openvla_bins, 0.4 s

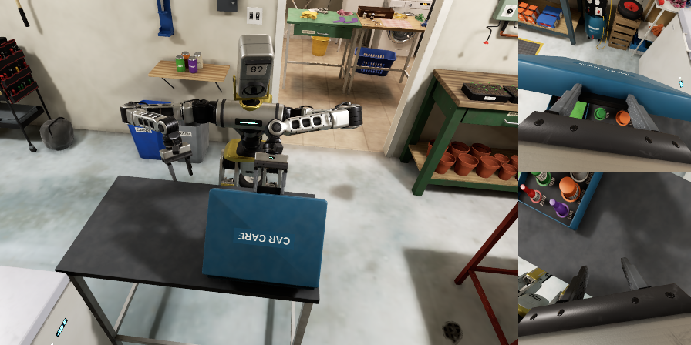R -309 10 1274, 16 90 40, -83 34 -44, 58. L 32 59 1062, -10 99 -8, -99 -10 6, 80. Base. Camera 1040, 4 -76 -65

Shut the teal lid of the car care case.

128 128 128 128 128 128 135 129 127 139 132 127 127 171 128 128 128
